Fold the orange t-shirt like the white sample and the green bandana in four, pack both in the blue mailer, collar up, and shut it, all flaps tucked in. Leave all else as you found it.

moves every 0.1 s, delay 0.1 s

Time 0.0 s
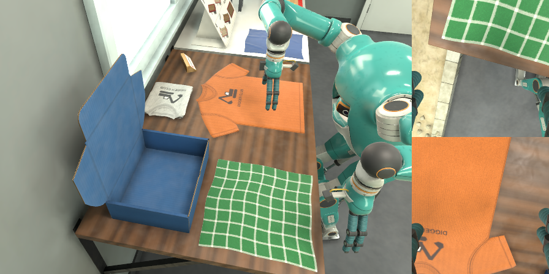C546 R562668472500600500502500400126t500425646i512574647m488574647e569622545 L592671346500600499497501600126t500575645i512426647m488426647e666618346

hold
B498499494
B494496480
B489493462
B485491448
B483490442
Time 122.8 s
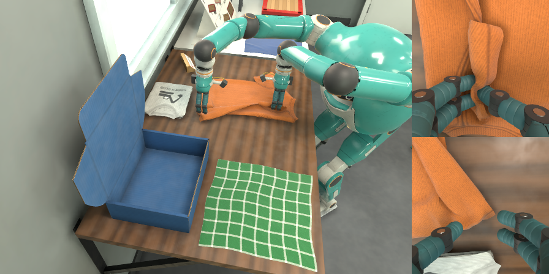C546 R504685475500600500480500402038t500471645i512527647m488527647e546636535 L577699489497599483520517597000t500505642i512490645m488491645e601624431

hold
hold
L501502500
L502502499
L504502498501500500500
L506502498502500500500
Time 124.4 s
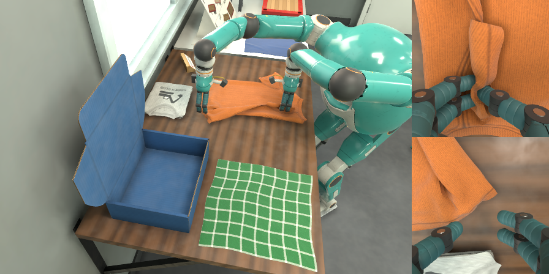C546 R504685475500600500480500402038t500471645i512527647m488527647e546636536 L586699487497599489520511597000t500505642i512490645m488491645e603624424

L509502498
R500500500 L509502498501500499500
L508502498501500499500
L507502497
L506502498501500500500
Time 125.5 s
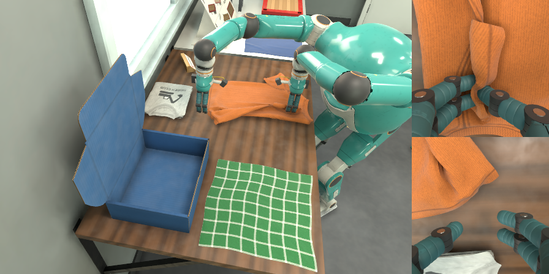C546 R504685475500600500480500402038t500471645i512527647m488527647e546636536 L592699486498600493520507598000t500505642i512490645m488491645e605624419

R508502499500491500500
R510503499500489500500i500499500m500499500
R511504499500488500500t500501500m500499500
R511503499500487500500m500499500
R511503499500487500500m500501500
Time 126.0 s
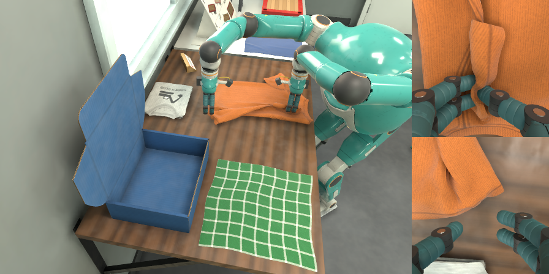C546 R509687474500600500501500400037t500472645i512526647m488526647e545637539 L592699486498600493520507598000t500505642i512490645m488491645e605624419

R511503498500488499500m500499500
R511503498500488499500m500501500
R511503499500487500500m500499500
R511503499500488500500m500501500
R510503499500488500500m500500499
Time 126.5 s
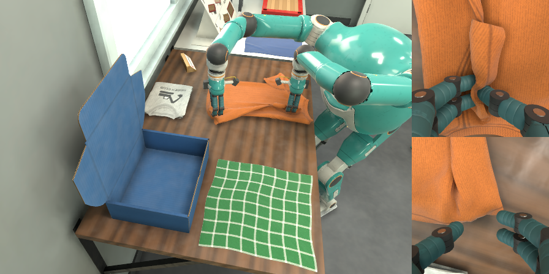C546 R515688474500600500523500403037t500472645i512526647m488526647e544637541 L592699486498600493520507598000t500505642i512490645m488491645e605624419

R508503499500490500500m500501500
R506502499500493499500m500500501
Rm500500501
R501500500m500499500
hold
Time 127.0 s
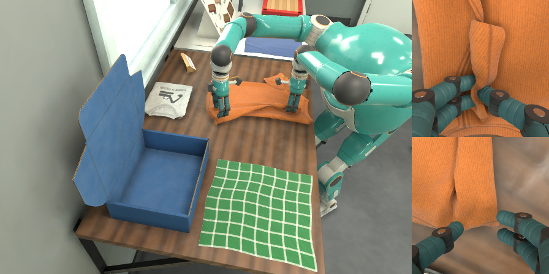C546 R518689473501600500535500406037t500472645i512526647m488526647e544638542 L592699486498600493520507598000t500505642i512490645m488491645e605624419

hold
R501503501500499500500t500501500e500497502
R502506502m500499500
R503508502500498500500t500504499i500497499m500496499
R503511502500498500500t500500501i500499500m500499500
R502511502500498500500t500504499i500497499m500497499
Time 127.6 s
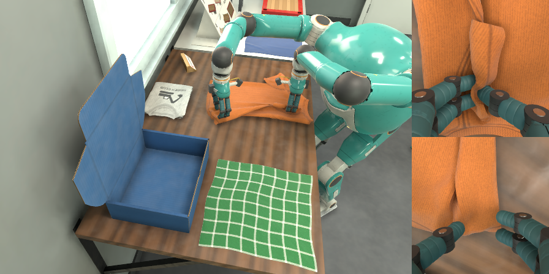C546 R519692474501600500537500407033t500474645i512525646m488524646e544638544 L592699486498600493520507598000t500505642i512490645m488491645e605624419

R502511502500498500500t500500501i500500501m500501500
R501511501500498500500
R500511500t500499500
R500510500
R500508500
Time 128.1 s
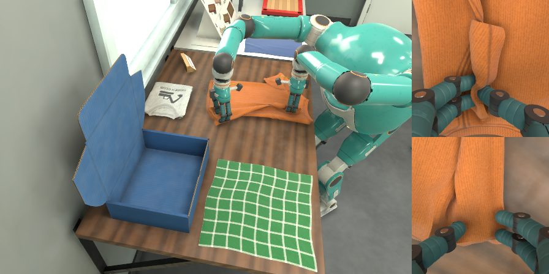C546 R519698475500600500540500408033t500475646i512525647m488524646e543641545 L592699486498600493520507598000t500505642i512490645m488491645e605624419

R500505500
Ri500500499
Rt500499501
hold
Rt500502500i500497500m500498500
R499503501t500510497i500492498m500493498
R499503502t500521492i500484495m500484495
R499502503t500530485i500476491m500476491
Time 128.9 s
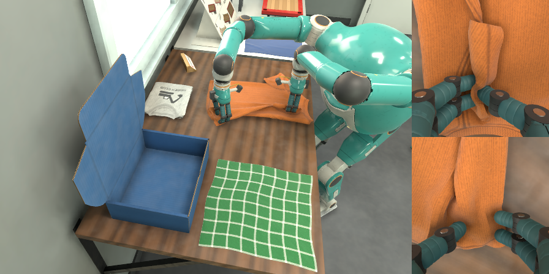C546 R519699475500600500540500408028t500477645i512522646m488522646e543642545 L592699486498600493520507598000t500505642i512490645m488491645e605624419

R499501503t500526486i500478491m500478491
R499500503t500517492i500484494m500484494
R499501502
R499501502t500518491i500484494m500483494
R498501502t500519490i500483493m500482493
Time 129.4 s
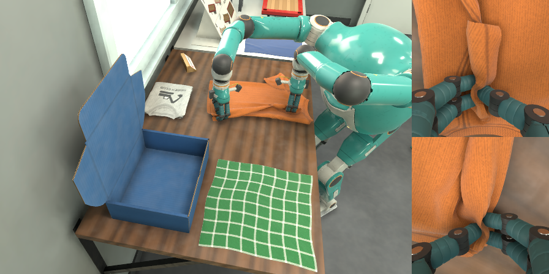C546 R519699476500600500540500408000t500493640i512510643m488510643e543642546 L592699486498600493520507598000t500505642i512490645m488491645e605624419

R498501503t500520489i500482492m500481492
R499501503t500521488i500481492m500480491
R499502503i500481491
R499502503t500522487
R498502503i500480491m500480491
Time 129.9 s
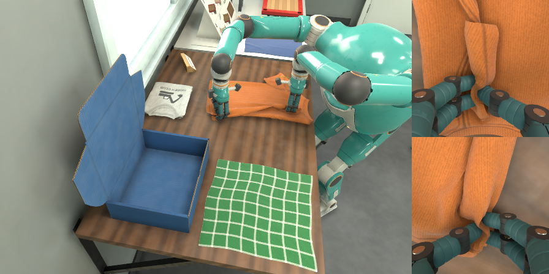C546 R518699478500600500540500408000t500494641i512509644m488509644e543642548 L592699486498600493520507598000t500505642i512490645m488491645e605624419

R498502503m500480490
R499503502500500500500i500480490m500479490
Rt500522486i500480490
hold
hold
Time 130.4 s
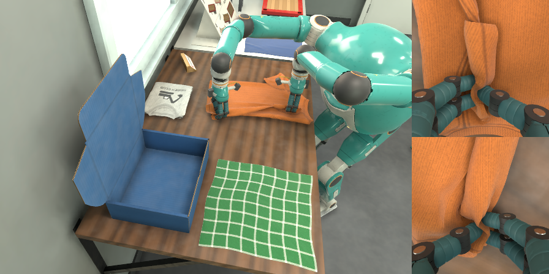C546 R518699478500600500540500408000t500494641i512509644m488509644e543643549 L592699486498600493520507598000t500505642i512490645m488491645e605624419

R499501501500501500500
R498500501499502500500 L500502499499500500500
R498497502498503500500 L500501499498500500500
R498494502497505500500t500523486 L500500500497500500500
R497491502496506501500m500479489 L500499500496500501500
R496489502496508501500 L500499500495500501500
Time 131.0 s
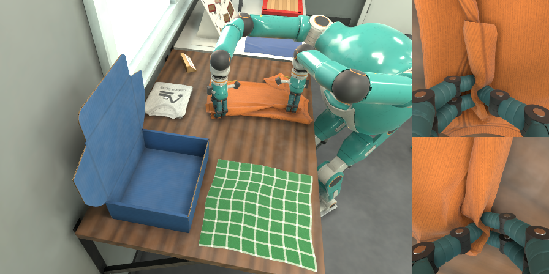C546 R517697479499600495533496406000t500494641i512509644m488509645e542642552 L592698486498599489520511597000t500505642i512490645m488491645e604622422

R496489503495508500500i500479490 L500498500494500501500
R496491503494508500500 L500498500494500501500
R496493504493508500500 L500498501494500501500
R496493504492507500500i500479489e501495518 L500498501494500502500
R497494504492506500500m500478489e501496517 L500499501494500502500
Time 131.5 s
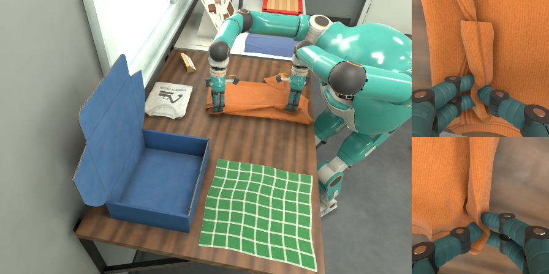C546 R515693480498599485520486403000t500494641i512509645m488509645e542641557 L592697486496598480520521596000t500505642i512490645m488491645e603620427

R497494504492506500500 L500499500494500501500
R496496505492506500500 L500499501494500501500
R496495505492506500500 L500498501494500501500
R497496505492506500500 L501499501493500501500
R497496505491507500500 L501499501493500502500
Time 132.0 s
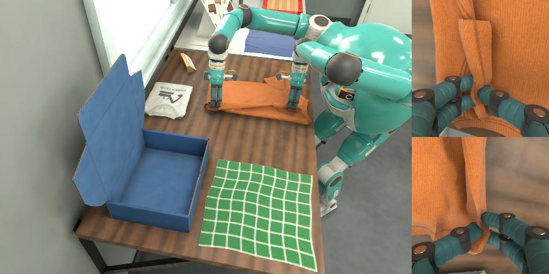C546 R513690483495596471509472405000t500494641i512509645m488509645e543640567 L592696486494595469519532593000t500505642i512490645m488491645e602618434

R497498506491507499500 L501499501494500502500
R497499506492506500500 L501500501494500501500
R498500506492505500500 L501500501494500501500
R498500506491505499500 L500499501495500501500
R498501507490504499500 L500499501496500501500
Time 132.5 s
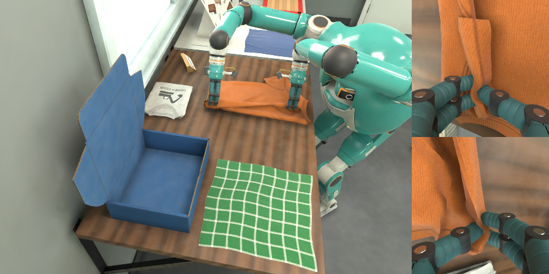C546 R512689485492590457498457410000t500494641i512509645m488509645e545642578 L592696487491590458518543588000t500505641i512490645m488491645e601616442

R498501507490504500500 L501499500496500500500
R498502508490504500500 L501500501496500500500
R498502508490503499500t500523486 L500500501496500501500
R499502509490503499500 L500500501497500501500
R499503509490504499500 L501499500497500501500
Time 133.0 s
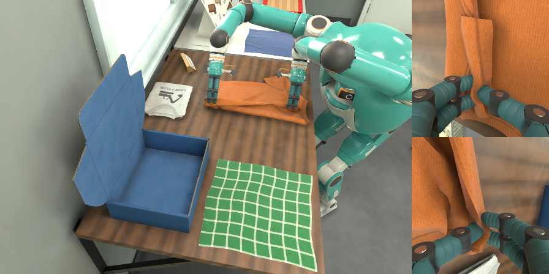C546 R512689489489580441491440421000t500495641i512509645m488510645e550644591 L592695487490587451517550585000t500505641i512490645m488491645e601616448

R499504509490504500500i500478489m500477488 L501499500496500501500
R499505509491503500500 L501500500496500500500
R500506509492502500500 L501501501497500500500
R500508509492501500500i500478488 L501501501498500501500
R500508508493501500500 L500500500498500501500
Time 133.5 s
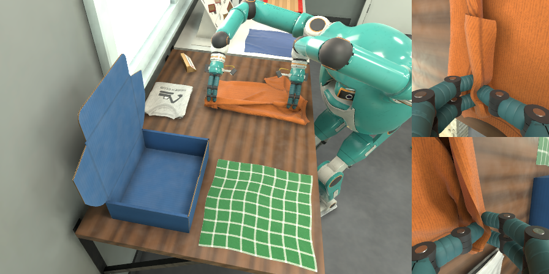C546 R512692494486569429488428432000t500495641i512509645m488510646e555646600 L592695487489583446516555582000t500505641i512490645m488491645e601615452

R500507507494501500500 L500500500498500500500
R499505505496501500500
R499504503498500500500 L501500500499500500500
R499502501499500500500
hold
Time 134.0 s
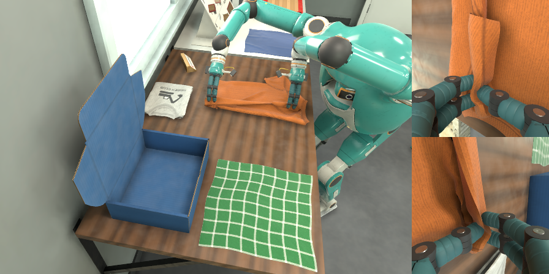C546 R512694496485565425487424437000t500495641i512509645m488510646e557646603 L592695487488582444516557580000t500505641i512490645m488491645e601615453

hold
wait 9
R499500499501500500500 L500499499
R499498498503500500500 L500497497501500499500
R499496497505500499500 L500493494503500499500
R498494495507500498500 L499491492504500499500e505490483
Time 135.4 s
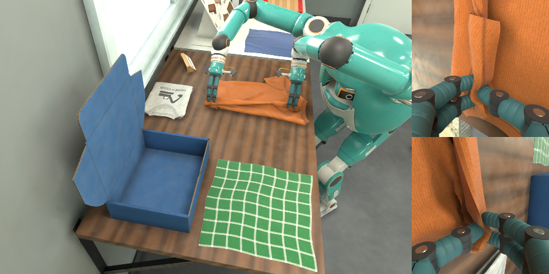C546 R512694495485566427486425435000t500495641i512509645m488510646e557646603 L592694486489583445517556581000t500505641i512490645m488491645e601615452

R497493493509500498500e491494485 L498489490505500499500e506490480
R497492493511500498500 L498488488506500499500
R497491492511500499500 L498488487506500499500
R497491491511500498500 L497489487506500498500
R497492491511500498500 L497490487506500498500
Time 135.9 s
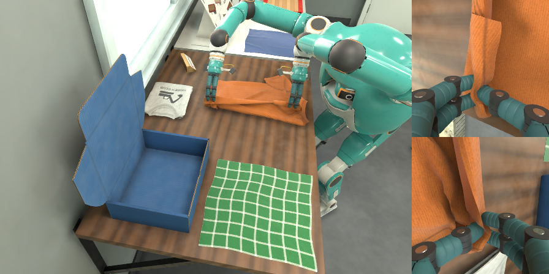C546 R511690492488578439484438423000t500495641i512509645m488510646e552644595 L591688480490588454518547586000t500505641i512490645m488491645e604611440

R497493491511499498500 L497491486506500499500
R497493491511500498500 L498491485507500499500
R497492491511500498500 L497491485508500498500
R497493491511500498500t500523485 L497492484509500497500
R497494491510500498500 L497492484509500498500
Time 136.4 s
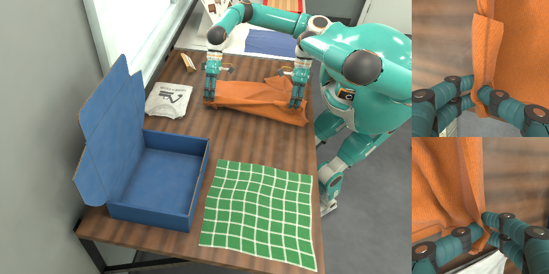C546 R510686488491589456482455413000t500495641i512509645m488509645e547641582 L589684473493594466519535592000t500505642i512490645m488491645e609610425

R498494491510500498500 L498492483509500498500
R498493491510500499500 L498493483509500498500
R497494490510500499500 L497494483509500498500
R497496490510500498500 L497495483509500498500
R497496490510500498500 L497497482509500498500
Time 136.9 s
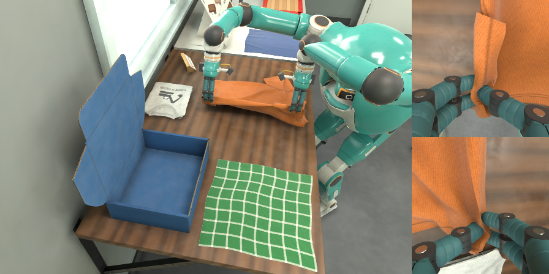C546 R508683483495596473481472406000t500495641i512509645m488509645e544638567 L588680464496598483520518596000t500505642i512490645m488491645e617613408

R497496490510500498500 L497498482509500498500
R497497489509500499500 L497499482509500498500
R497498489508500499500 L497500483509500498500e518508479
R496498489508500499500 L497500483509500498500
R496497489508500499500 L497501482509500498500
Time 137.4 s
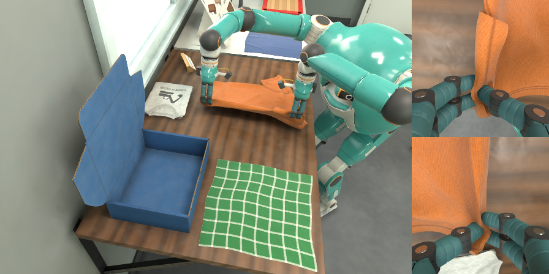C546 R507681478498599489480489403000t500495641i512509645m488509645e543636550 L586679455500600500520500598000t500505642i512490645m488491645e626618395

R497498489507500499500 L497501484509500498500
R498499491505500499500 L497502486507500498500
R498500494504500500500 L498502490505500498500
R498500497503500500500 L500501495503500499500
L500500497
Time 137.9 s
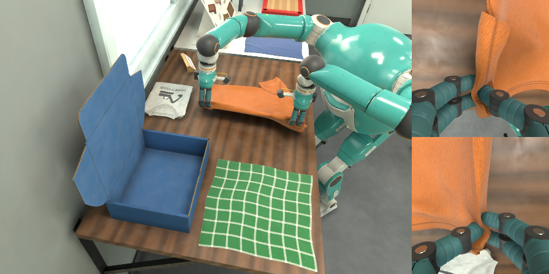C546 R506681473500600499480500402000t500495641i512509645m488509645e546634536 L585680448503599513520487597000t500505642i512490645m488491645e633623387

hold
R499500500
hold
hold
hold
R499501501499500500500 L500501501
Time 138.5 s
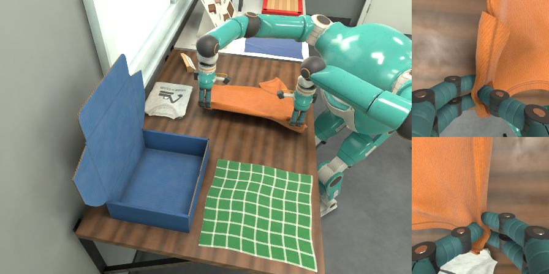C546 R506680473500600500480500402000t500495641i512509645m488509645e546634534 L585680448502599513520486597000t500505642i512490645m488491645e634624386

R499502501498500501500 L500501502498500500500
R499504502496500501500 L500502504496500500500
R499505502495500501500 L500502505494500501500
R498506503493500501500 L500502506492500501500
R499506503492500501500 L500503508491500502500
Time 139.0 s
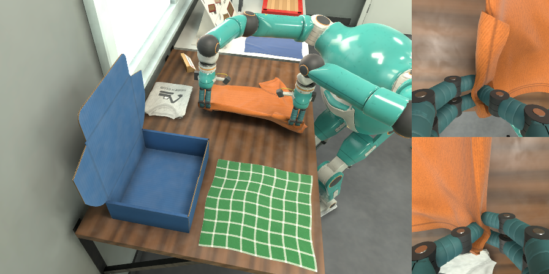C546 R506682473499600495480495402000t500495641i512509645m488509645e545635538 L584681449501600507520493598000t500505642i512490645m488491645e632623388

R499506505491500501500 L499503509490500502500
R499506505491500502500e496503527 L499503510490500502500
R498506505491500502500 L500503510490500502500
R499506505491500501500 L500504510490500502500
R499506505491500501500 L500504511490500502500
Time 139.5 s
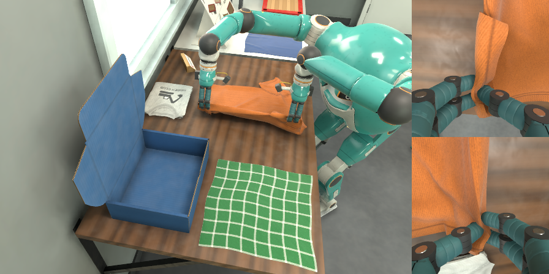C546 R505685475496598479481479404000t500495641i512509645m488509646e543638551 L584682454498599490520510597000t500505642i512490645m488491645e624619396

R499505505490500502500 L501504512491500502500
R499505506490500502500 L501503512491500502500
R500505507490500502500 L501503513491500502500e485491525
R499505508490500502500 L501503514491500502500e486490526
R499505508489500502500 L501504513491500502500
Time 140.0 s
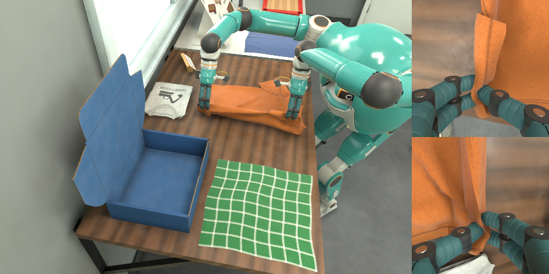C546 R505688478492593463482463409000t500495641i512509645m488509646e543642563 L584684460494596474520527594000t500505642i512490645m488491645e616615407

R500505508489500501500 L501504513491500502500
R500505507490500501500 L502504513491499502500
R500505507490500502500 L502504514491499502500m500522488
R500504507490500502500 L501505513492500502500
R499504507491500502500 L501506512492500501500
